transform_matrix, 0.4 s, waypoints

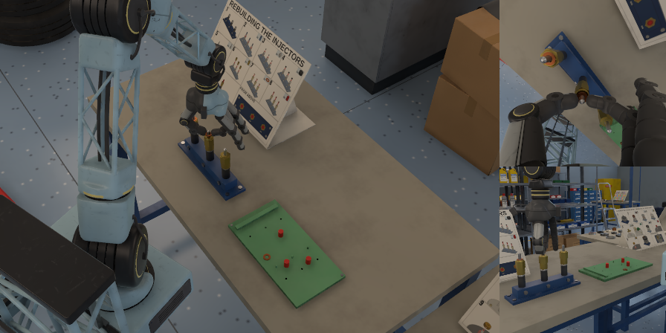R 587 162 143, 1 2 -100, 49 -87 -1, 12, tips 0 -19 159, 30 99 175, 0 16 161, -30 95 177. Camera -392 -682 1434, 54 39 -74, 58 -81 0
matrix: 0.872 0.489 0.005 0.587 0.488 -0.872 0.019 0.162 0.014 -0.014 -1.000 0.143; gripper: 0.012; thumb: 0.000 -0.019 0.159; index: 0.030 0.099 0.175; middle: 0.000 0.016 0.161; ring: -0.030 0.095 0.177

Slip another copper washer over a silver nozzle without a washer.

matrix: 0.873 0.489 0.006 0.588 0.488 -0.872 0.019 0.162 0.014 -0.014 -1.000 0.135; gripper: 0.000; thumb: 0.000 -0.013 0.155; middle: 0.000 0.008 0.156
